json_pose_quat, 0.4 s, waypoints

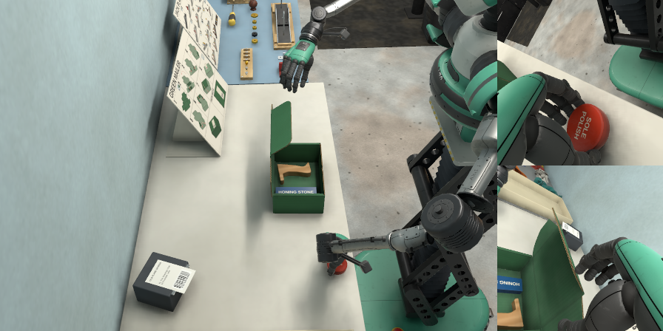R 438 -244 1092, 17 33 -93, 46 81 37, 58, tips 15 10 124, 21 83 126, 4 83 126, -12 84 121, -27 83 111. L 355 228 815, 9 -6 -99, 50 86 0, 49, tips 15 -15 124, 21 -81 125, 4 -78 125, -12 -75 121, -28 -76 109. Base. Camera 555 1148 2085, 3 -72 -69, -100 0 -4
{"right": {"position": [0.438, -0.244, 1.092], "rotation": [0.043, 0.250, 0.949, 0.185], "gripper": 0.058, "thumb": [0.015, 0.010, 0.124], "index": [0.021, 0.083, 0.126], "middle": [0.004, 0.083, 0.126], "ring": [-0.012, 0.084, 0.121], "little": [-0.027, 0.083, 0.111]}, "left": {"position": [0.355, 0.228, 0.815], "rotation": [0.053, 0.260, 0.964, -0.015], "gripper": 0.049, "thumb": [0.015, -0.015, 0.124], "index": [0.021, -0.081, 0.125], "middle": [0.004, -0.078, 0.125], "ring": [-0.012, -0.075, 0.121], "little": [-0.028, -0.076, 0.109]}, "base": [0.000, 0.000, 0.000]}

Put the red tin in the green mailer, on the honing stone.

{"right": {"ring": [-0.012, 0.083, 0.122], "little": [-0.028, 0.087, 0.109]}, "left": {"position": [0.355, 0.229, 0.839], "rotation": [0.053, 0.261, 0.964, -0.013], "gripper": 0.035, "thumb": [0.016, -0.037, 0.120], "index": [0.020, -0.065, 0.123], "middle": [0.004, -0.069, 0.123], "ring": [-0.012, -0.072, 0.121], "little": [-0.028, -0.075, 0.109]}}
